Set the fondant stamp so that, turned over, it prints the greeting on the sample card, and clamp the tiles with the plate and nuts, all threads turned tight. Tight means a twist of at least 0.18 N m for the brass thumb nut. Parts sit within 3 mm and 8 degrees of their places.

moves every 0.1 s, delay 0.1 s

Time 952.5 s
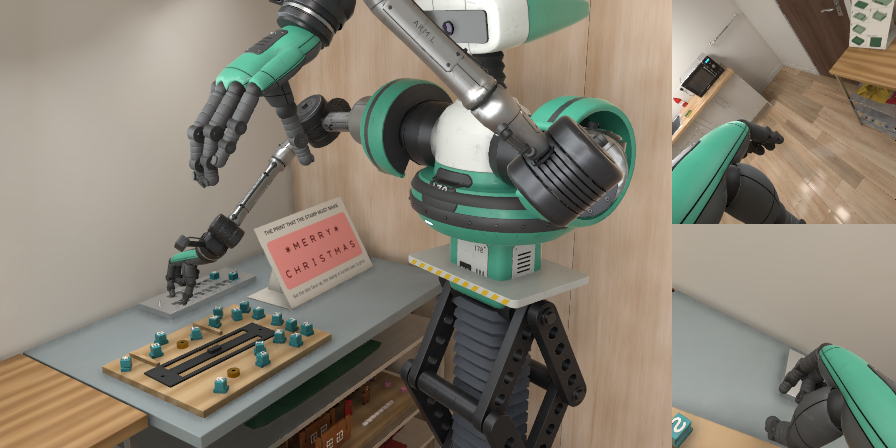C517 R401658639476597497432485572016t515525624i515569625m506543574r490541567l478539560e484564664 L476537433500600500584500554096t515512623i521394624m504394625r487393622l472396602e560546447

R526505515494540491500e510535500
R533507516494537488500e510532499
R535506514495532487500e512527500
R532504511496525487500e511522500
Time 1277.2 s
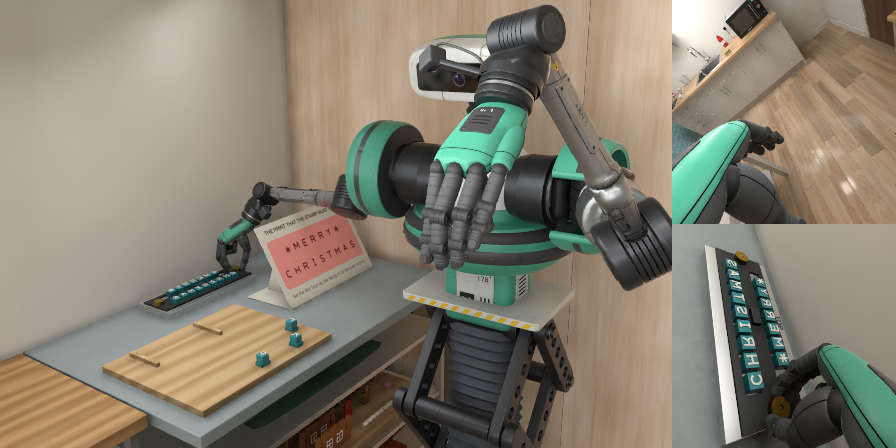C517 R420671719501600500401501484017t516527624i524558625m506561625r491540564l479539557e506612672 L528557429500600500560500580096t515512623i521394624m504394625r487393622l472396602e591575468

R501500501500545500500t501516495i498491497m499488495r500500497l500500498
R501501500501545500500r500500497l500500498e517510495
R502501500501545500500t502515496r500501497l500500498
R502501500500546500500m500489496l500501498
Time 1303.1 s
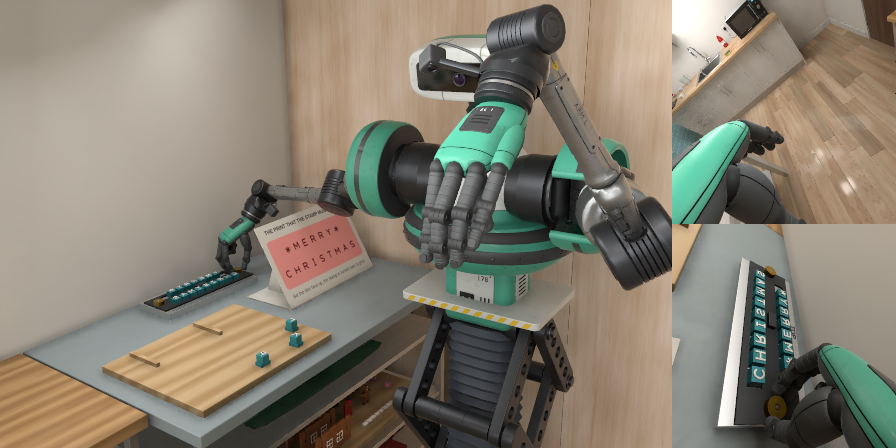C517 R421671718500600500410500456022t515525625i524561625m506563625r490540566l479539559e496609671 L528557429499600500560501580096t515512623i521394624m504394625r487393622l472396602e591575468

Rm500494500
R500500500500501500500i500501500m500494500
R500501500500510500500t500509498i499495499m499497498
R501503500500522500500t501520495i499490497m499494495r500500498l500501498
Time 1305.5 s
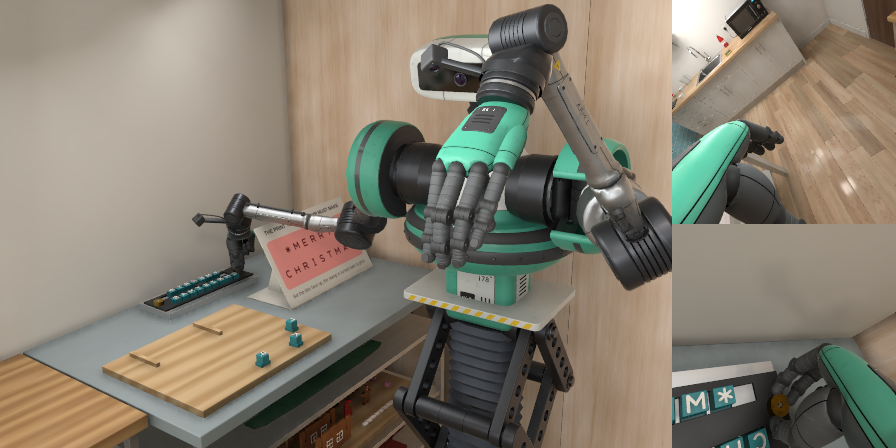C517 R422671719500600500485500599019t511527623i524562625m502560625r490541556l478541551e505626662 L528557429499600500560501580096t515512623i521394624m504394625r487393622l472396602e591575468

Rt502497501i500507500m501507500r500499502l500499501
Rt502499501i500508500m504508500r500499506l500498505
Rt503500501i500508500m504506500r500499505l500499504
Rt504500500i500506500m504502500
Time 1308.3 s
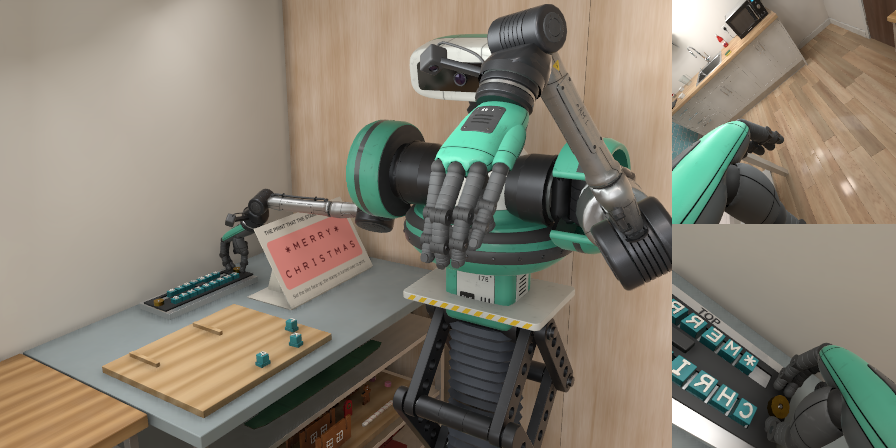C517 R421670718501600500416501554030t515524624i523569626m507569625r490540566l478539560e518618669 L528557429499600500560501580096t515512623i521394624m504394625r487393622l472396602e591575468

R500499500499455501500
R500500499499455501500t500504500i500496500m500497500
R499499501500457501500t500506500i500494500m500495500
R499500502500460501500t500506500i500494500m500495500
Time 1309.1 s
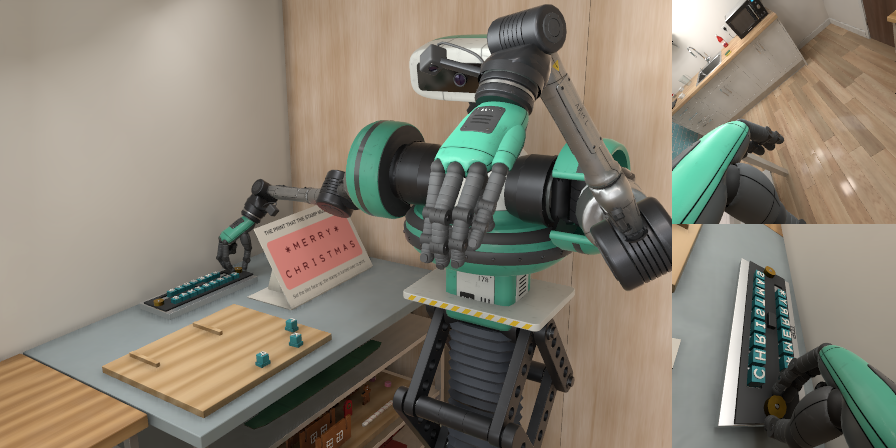C517 R421670718500600500410500456021t516525625i524561626m507561625r490540566l478539560e495609671 L528557429499600500560501580096t515512623i521394624m504394625r487393622l472396602e591575468

Rt500502500i500500499m500495500
R500500500500501500500t501509498i499495498m499497498l501500499
R501501500500509500500t502522494i498489496m499493495r500500497l501500498
R501503500500522500500t502525492i498488496m499491495l501500497
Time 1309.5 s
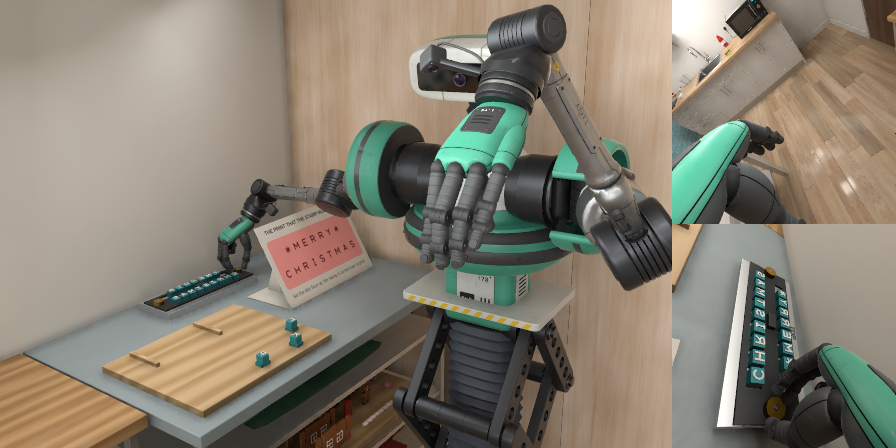C517 R421670718500600500410500456019t515524625i524559625m506558626r490540566l479539560e495609671 L528557429499600500560501580096t515512623i521394624m504394625r487393622l472396602e591575468

R501503499500531500500t503524493m500492496r500500497
R501503499500534500500t506526492i498488496m500490496r500500497l500500497
R500503499500534500500t509528491i497487495m499487494r500500497
R500504499500534500500t511526491i497489495r500500497l500500498
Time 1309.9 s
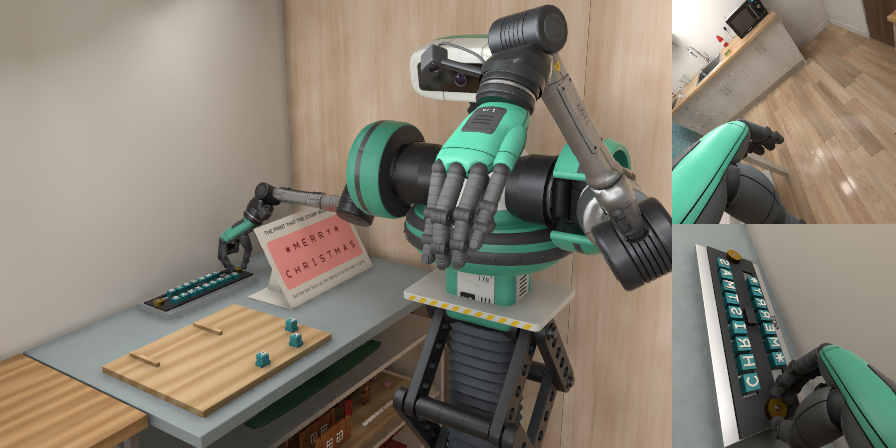C517 R421670718500600500400500490015t509527624i524556625m507559625r490540562l479539556e508616670 L528557429499600500560501580096t515512623i521394624m504394625r487393622l472396602e591575468

R501506500500534499500t505517495i499492498m499489496r500500497l500501498
R501506501500534499500t506518494m500489495r500501498l500501498e513510494
R502506501500534499500t507519493i499493497m500488495
R502507500499535500500t507517495i498496498m499489496r500501499l500501499
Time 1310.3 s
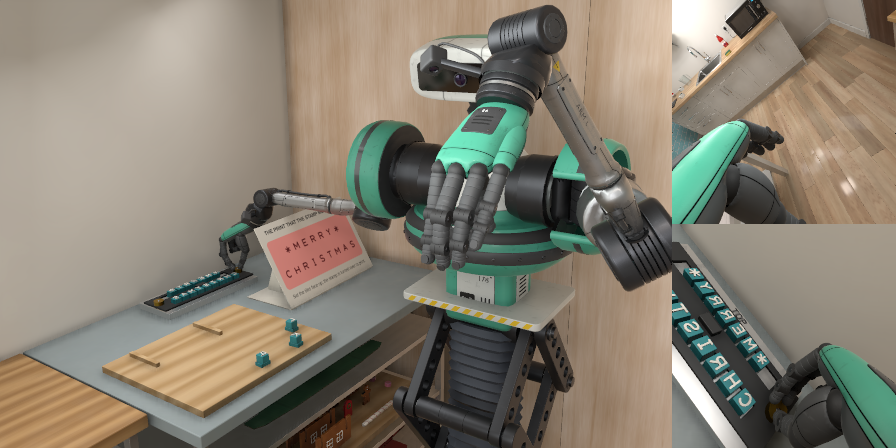C517 R421669718500600500405500530005t510534623i523550624m506558625r490540559l479540554e517619669 L528557429499600500560501580096t515512623i521394624m504394625r487393622l472396602e591575468

R502507500499535499500t508517494i498495497m498488495r499502499
R502507500499535499500t508518494
R502507500499535498500t509519493i499493497m499487495
R502507499499535499500t509520492m499486494
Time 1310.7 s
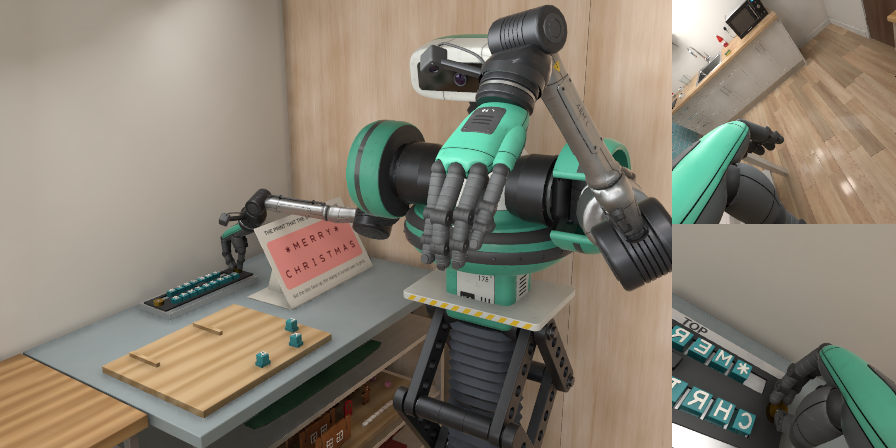C517 R420669719499600501432499574005t508534622i523550623m506559625r490542558l478541552e516623666 L528557429499600500560501580096t515512623i521394624m504394625r487393622l472396602e591575468

R502507499499535499500
R503507498499535499500t509521492i498493496r500500499l500500499
R502507498499527498500t509518494i498496498m499487495r501500500l501500500
R502507497499514498500t508506499i500505500m499497498r500498503l501498502
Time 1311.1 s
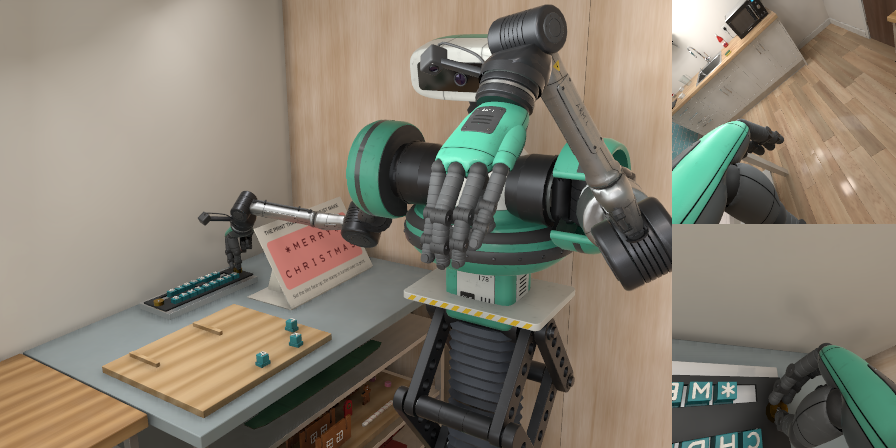C517 R421669719499600501473499596004t508535622i523549623m507560625r490542557l478541552e508626663 L528557429499600500560501580096t515512623i521394624m504394625r487393622l472396602e591575468

Rt507492502i501515502m499506500r500498507l501497504
Rt507488502m500508500r500499504l500499506
Rt507486503i500516502m499508501r500500502l500500504
Rt506483504i499511501m500505501r500500502l500500503
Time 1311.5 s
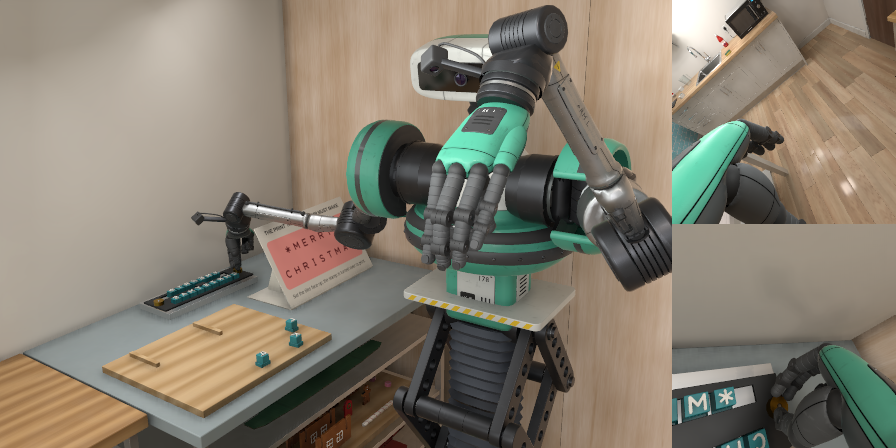C517 R421669719500600501485499599012t511537621i524562625m506565625r490540563l479539556e505626662 L529557428499600500560501580096t515512623i521394624m504394625r487393622l472396602e591575468

Rt506481504i499504500m500501500
Rt507480504r500500502
R499506498t507479504i500498500r500500502
R500502500t503489501
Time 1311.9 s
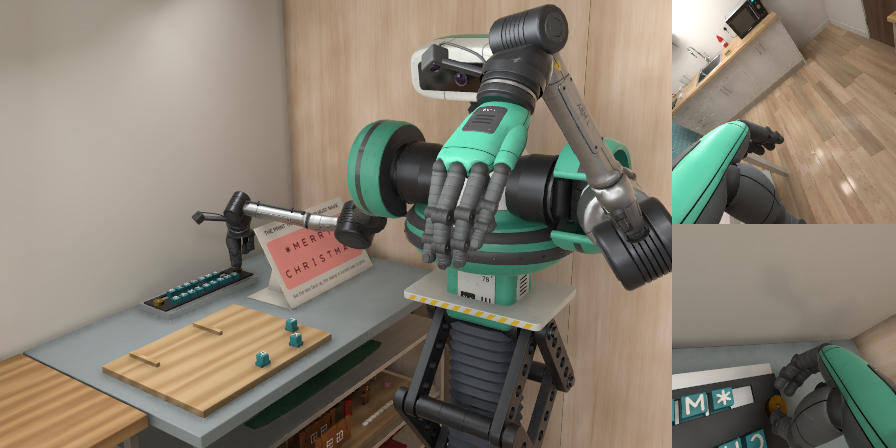C517 R421670718500600500485500599029t516525624i523570626m506570625r490540564l479539559e505626662 L529557429499600500560501580096t515512623i521394624m504394625r487393622l472396602e592575468

R499498499
hold
Rt503493500
Rt503494500
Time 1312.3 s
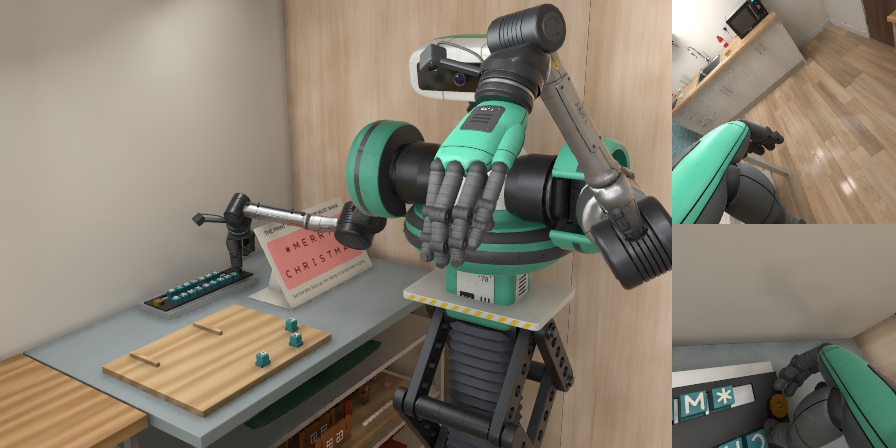C517 R422671719500600500485500599033t515522625i523569626m507570625r490540566l479539559e505626662 L528557429499600500560501580096t515512623i521394624m504394625r487393622l472396602e591575468

Rt503495501
Re500497503
Rt503495501e503490509
Rt503496501e504484514
Re504480516
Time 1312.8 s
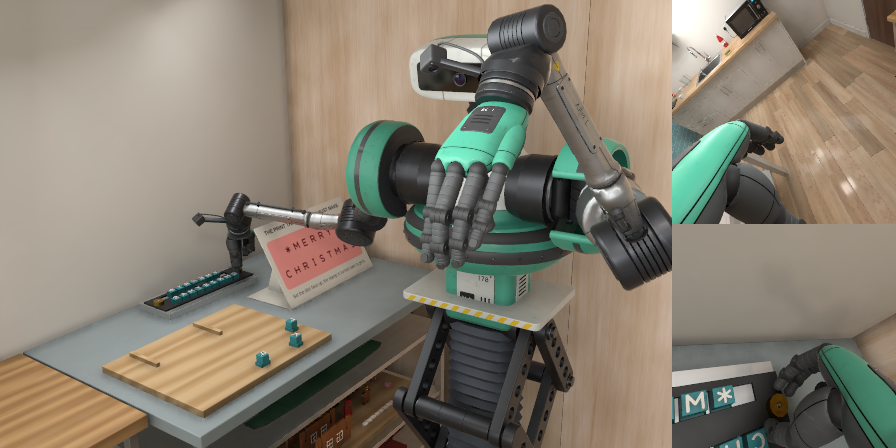C517 R422670719500600500485500599032t515522625i523569626m507570625r490540566l479539559e506625663 L528557429499600500560501580096t515512623i521394624m504394625r487393622l472396602e591575468

R499499499e504478516
Rt503497500e502482512
hold
Rt502498500
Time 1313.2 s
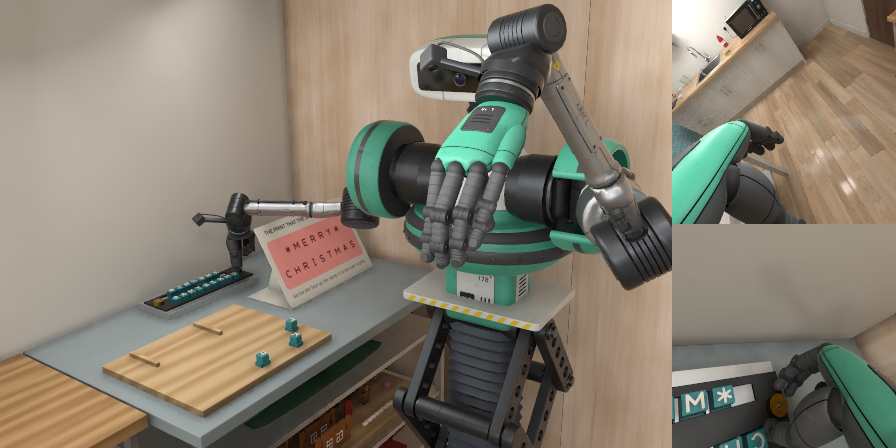C517 R422671719501600500485500599032t515523625i523569626m507570625r490540566l479539559e508617669 L528557429499600500560501580096t515512623i521394624m504394625r487393622l472396602e591575468

hold
hold
R498499499500483500500t503499500e511507497
R498499499499466500500e521511496
R499499499499457501500e525509497
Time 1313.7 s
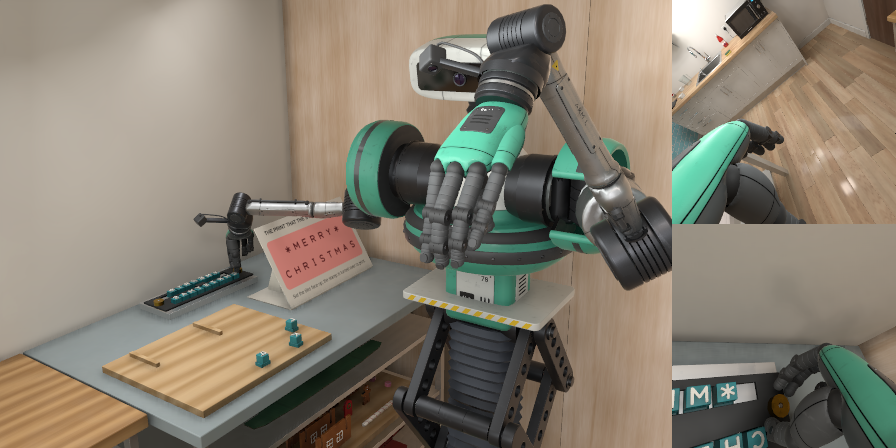C517 R421670718501600500471500596031t516523624i523569626m507570625r490540566l479539559e509617669 L528557429500600500560501580096t515512623i521394624m504394625r487393622l472396602e591575468

R500499500500456501500t500499500e520506498
R501499502500456501500t498502500e514501500
R502500504500459501500t497503500i500496500m500498500
R501499504500473501500t498505500i500494500m500495500
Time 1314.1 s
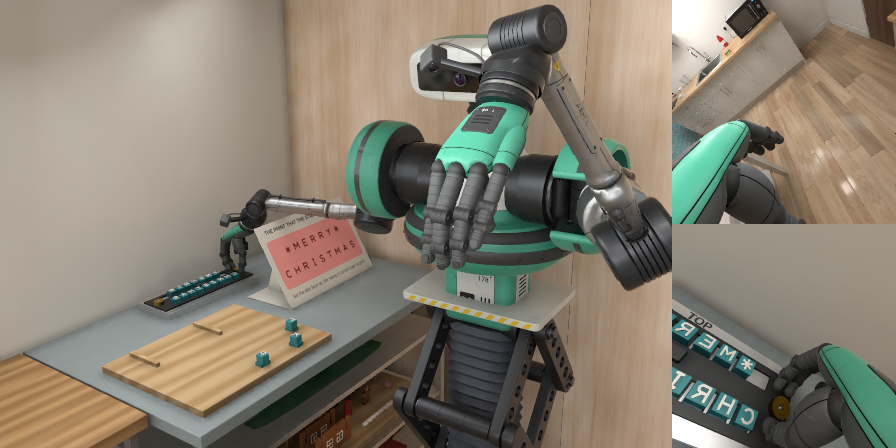C517 R421670718501600500422501562031t516523625i523569626m507570625r490540566l479539559e517620668 L528557429499600500560501580096t515512623i521394624m504394625r487393622l472396602e591575468

Rt499505500i500494500
R500499500t500501500i500494500m500495500
Ri500494499m500495500
R500500500500501500500i500493499m500495500
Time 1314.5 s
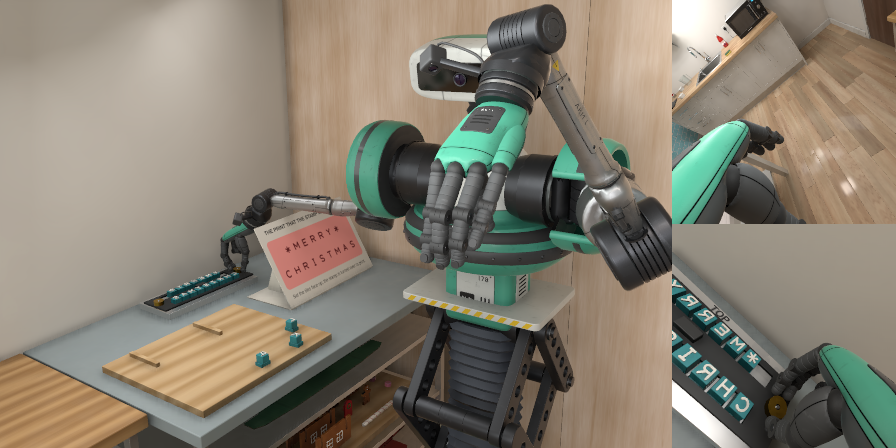C517 R421670719500600500413500549022t515525625i523562626m507564625r490540566l479539559e518618669 L528557429499600500560501580096t515512623i521394624m504394625r487393622l472396602e591575468

Ri500499499m500495500
R500500500500501500500m500495500
R501500500500501500500t500509498i499496499m500498499
Rt501520494i498490497m499494496r500500497l500501498
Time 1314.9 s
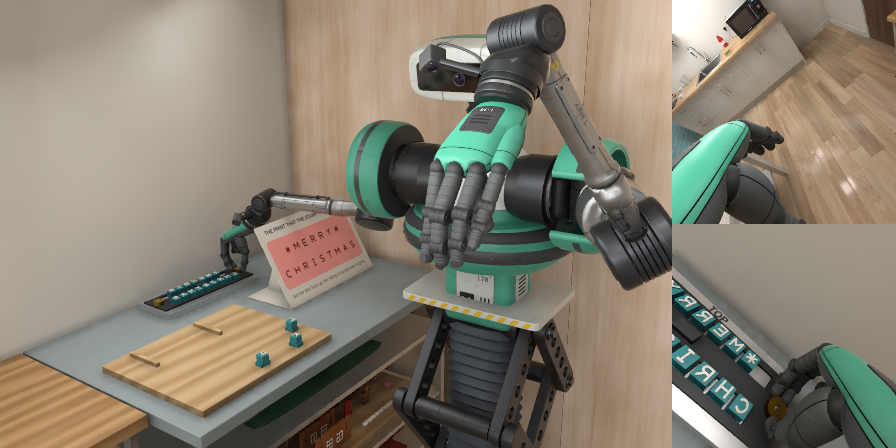C517 R421670719500600500413500550020t515524625i524560625m507559626r490540566l479539559e518618669 L528557429499600500560501580096t515512623i521394624m504394625r487393622l472396602e591575468

R501500500500503500500t502525492i498487496m499491495l501500497
R500501499500513500500t502523493r500500497l501501497
R499503498500524500500m500491496r500500497l501501498
R499505498500530500500t504518495r500500497l500500498
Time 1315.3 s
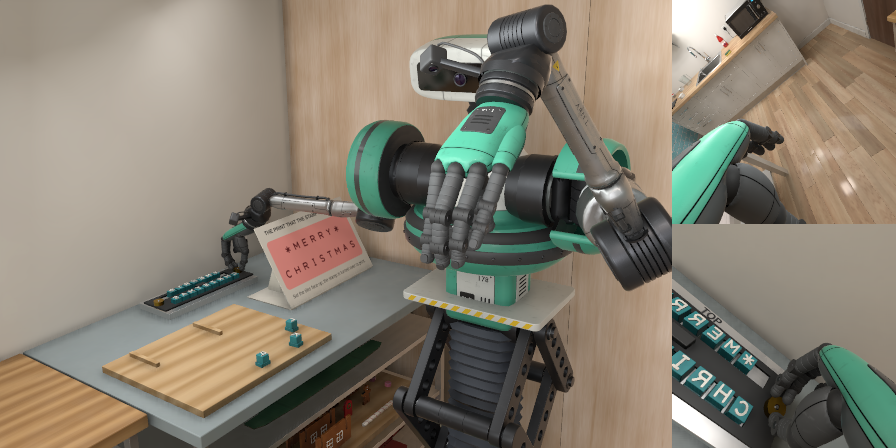C517 R421670719500600500419500559009t513534622i523557625m506558625r490540563l479540556e518619669 L528557429499600500560501580096t515512623i521394624m504394625r487393622l472396602e591575468

R499506498500532499500t504515495r500500497l500500498
R499506498500533499500t506516495r500500497l500500498
R499506498500533499500t508517494m499490495r500501498l500501498
R500506498500533499500t510518494i498494497m499489495
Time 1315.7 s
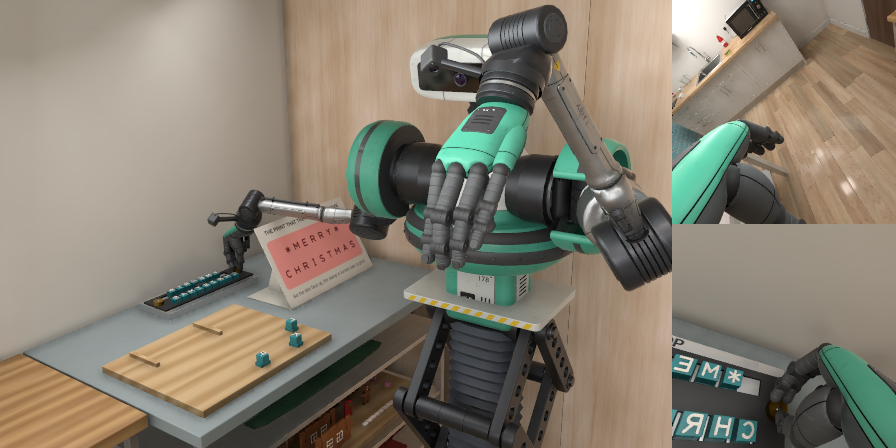C517 R421670719499600501452499588006t507535622i523552623m507560625r490540559l479540554e514622666 L528557429499600500560501580096t515512623i521394624m504394625r487393622l472396602e591575468

R500506499499531499500l500501499
R501506499499521499500t510512497i499497499m498490497r499501499
R501506499499510499500t509510497m498491497
hold
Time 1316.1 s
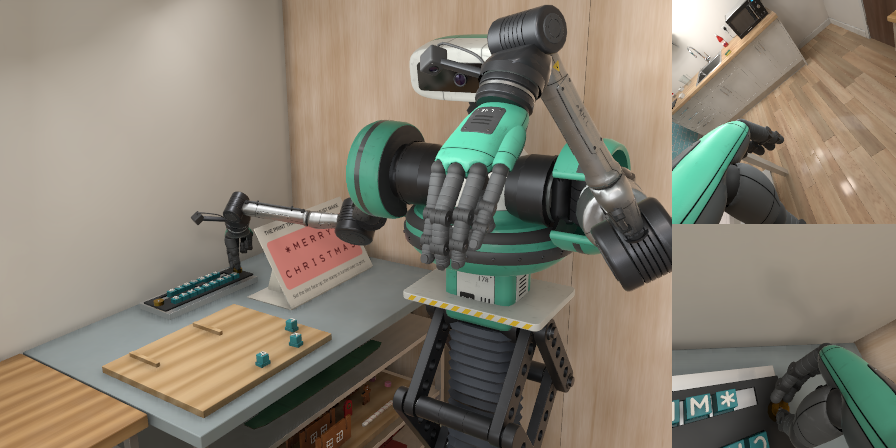C517 R420669719500600501484499599005t507536622i522552623m507561625r490541558l478541552e506624664 L528557429499600500560501580096t515512623i521394624m504394625r487393622l472396602e591575468

Rt509512496m499489496r500500501l500500501
Rt509513496i500496498
Rt509511497i500498499m499490497l501499501
Rt508502500i501506501m499497499r500500502l500500502
Rt507492502i502515502m499505500r500499504l501498504
Rt507488503i501517503m500507501
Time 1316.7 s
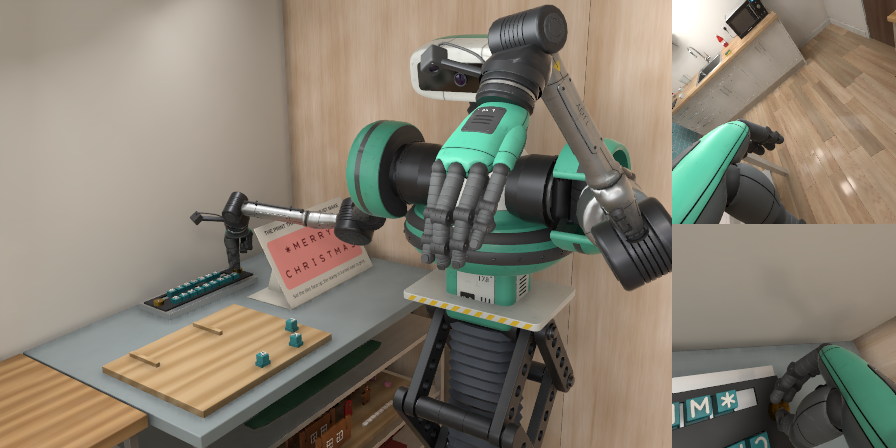C517 R420669719500600501484499599006t508536622i523552623m507562625r490541559l478541554e505624664 L528557429499600500560501580096t515512623i521394624m504394625r487393622l472396602e591575468

Rt506487502i500512501m500508501l500500503
Rt506484503m500505501r500500502l500500502
R500506499t506483503m500501500r500500502l500500502
Rt506482504r500500502
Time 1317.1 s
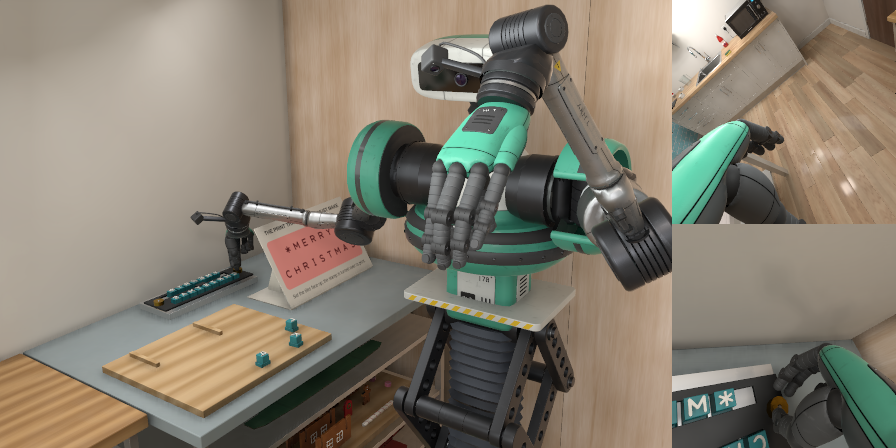C517 R421669719500600500485500599020t513534621i524569625m506570625r490540563l478540558e505624664 L529557429499600500560501580096t515512623i521394624m504394625r487393622l472396602e591575468

R500505499t504485503r500500502
R501500499t500491501
Rt500492501
Rt499492501
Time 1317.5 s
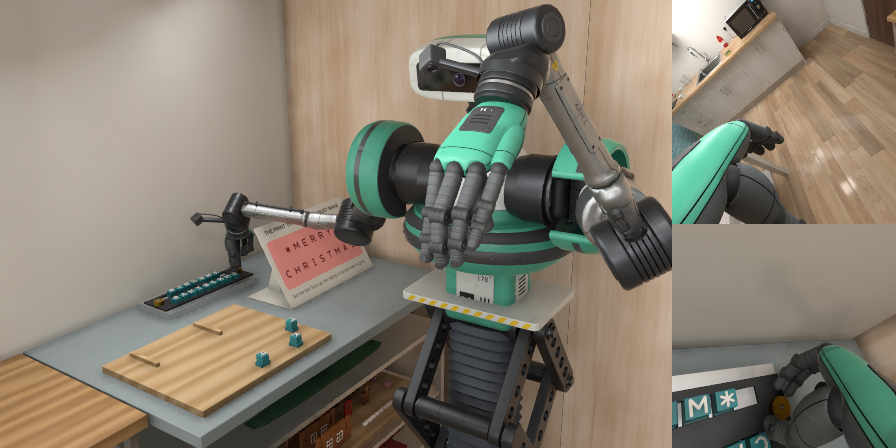C517 R421670719500600500485500599029t517525624i524569625m506569625r490540566l478539559e505625664 L528557429500600500560501580096t515512623i521394624m504394625r487393622l472396602e591575468

hold
Rt498491501
Rt497491501
R501500499
Rt497491501e504492507
Rt497491501e506484513
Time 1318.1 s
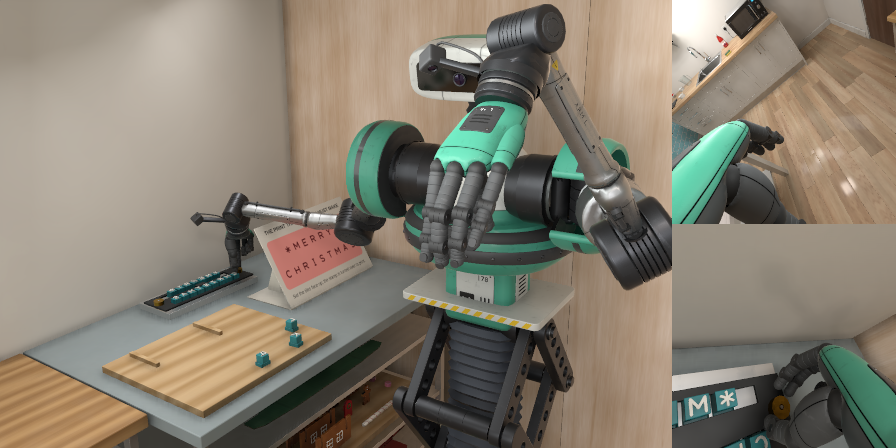C517 R421670719500600500485500599029t517525624i524569625m506569625r490540566l478539559e505625664 L528557429499600500560501580096t515512623i521394624m504394625r487393622l472396602e591575468

Rt496491501e506479516
R501499499e505476516
Re503481512
Rt496491501
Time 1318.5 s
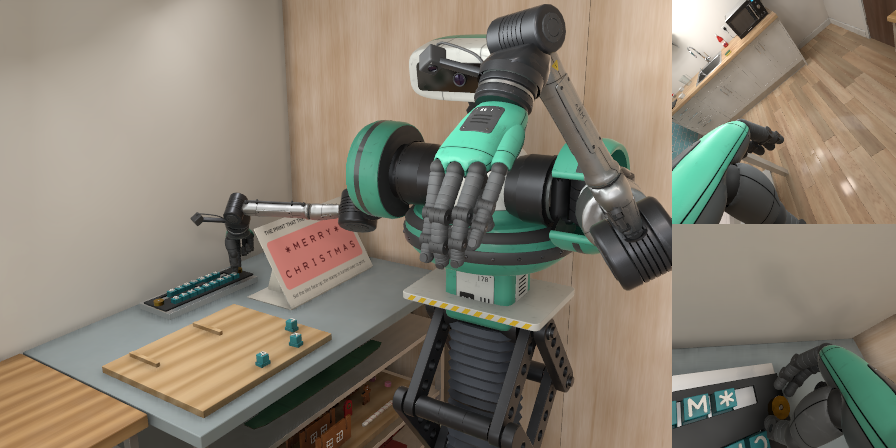C517 R421670719500600500485500599029t516525624i524569625m506569625r490540566l478539559e507617669 L528557429500600500560501580096t515512623i521394624m504394625r487393622l472396602e591575468

Rt496491501
hold
Rt495491501
hold
R502500498500498500500
R502500498500488500500t495491500e511508497
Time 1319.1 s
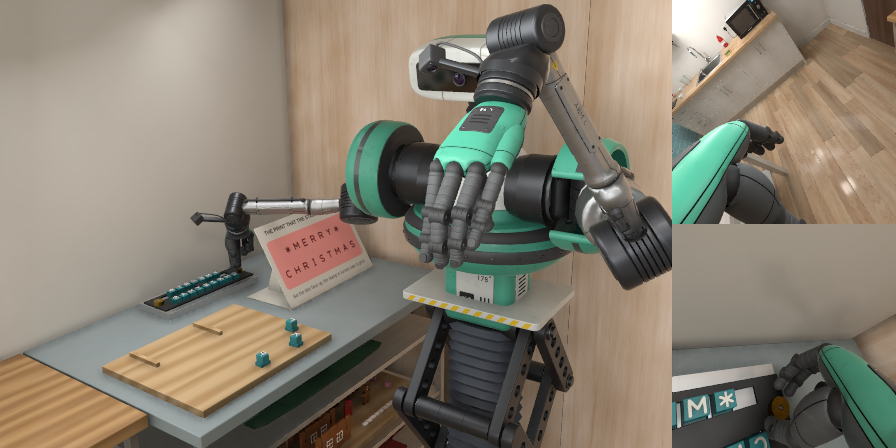C517 R421670719500600500485500599030t516525625i524569625m506569625r490540566l478539559e507615670 L528557429500600500560501580096t515512623i521394624m504394625r487393622l472396602e591575468

R503500498500476500500e519516493
R503499498500469500500t498494500e523514494
R502499500500467500500t502504499e519511495
R501500502499467501500t503507499
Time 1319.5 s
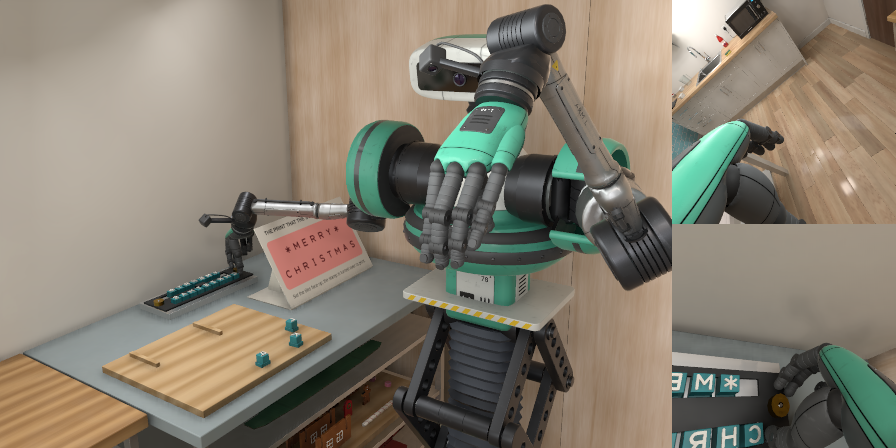C517 R422670718501600500460500592038t511517625i524569625m506569625r490540566l478539559e513619668 L528557429499600500560501580096t515512623i521394624m504394625r487393622l472396602e592575468

R501500503499469501500t503507499i500499500m500498500e512502499
R502499503500480501500t502506500i500496500m500495500
Rm500495500
Rt501504500i500496500m500495500
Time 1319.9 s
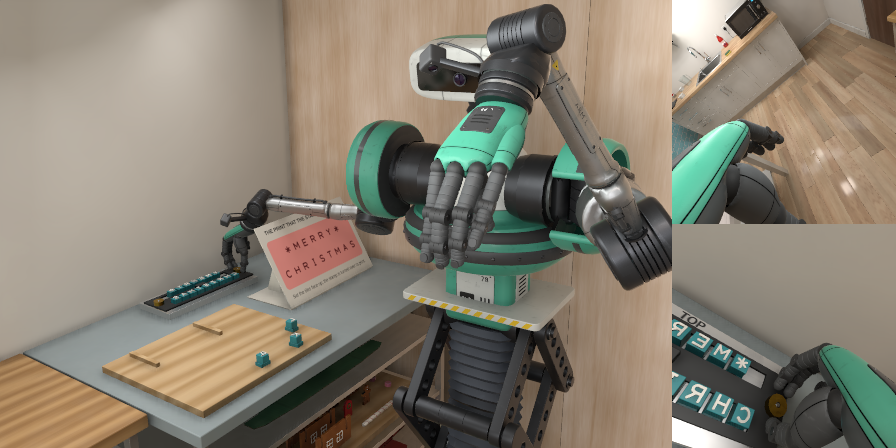C517 R422670719500600500427500569028t514524624i524568625m506567625r490540566l478539559e518620668 L528557429499600500560501580096t515512623i521394624m504394625r487393622l472396602e591575468

Rt500504500i500496500m500495500
R500500500500501500500t500504500i500496500m500495500
Rt500499500i500496500m500499500
Rt501505499i500499500m500497499
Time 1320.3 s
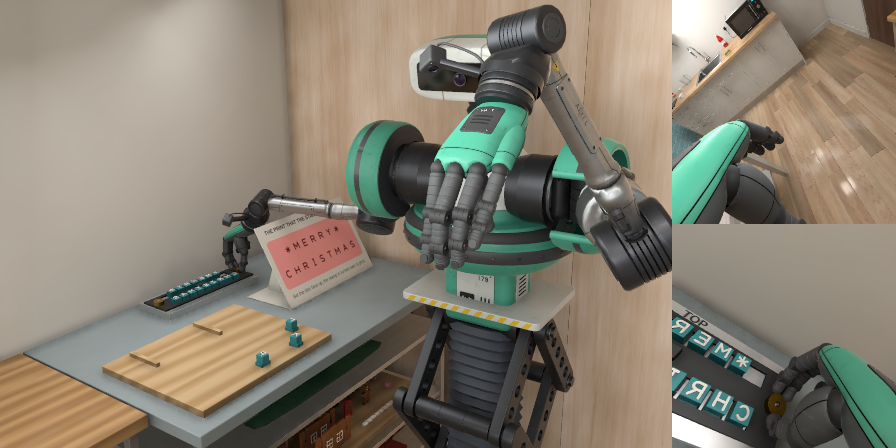C517 R422670719500600500427500568020t515528625i524563625m507562626r490540566l478539559e518620668 L528557429499600500560501580096t515512623i521394624m504394625r487393622l472396602e591575468

R500501499500501500500t502517495i499494498m499492496r500500498l501500498
Rt503528490i498489496m499487494r500500497
R500500500500502500500t503528490i498488496m499487494r500500497l501500497
R500502500500511499500t505529489i498486495m499485493r500500497
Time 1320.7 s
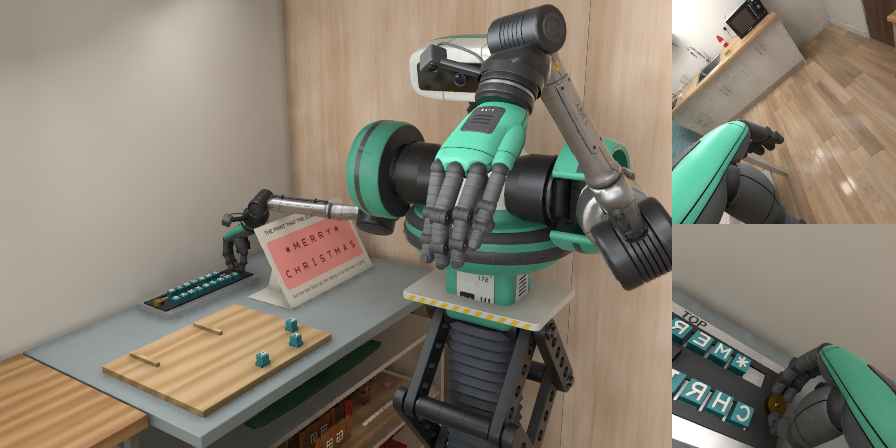C517 R422670719500600500428500569015t513532623i524562625m506561625r490540564l479539557e518620668 L528557429499600500560501580096t515512623i521394624m504394625r487393622l472396602e591575468

R499505498500523499500t504520492i499490496m500488494r500500497l500500498
R499506498500530499500t505521491m500487494r500500497l500500498
R498506498499532500500t506522490r500500497l500501498
R498506498499532499500r500501497l501501498
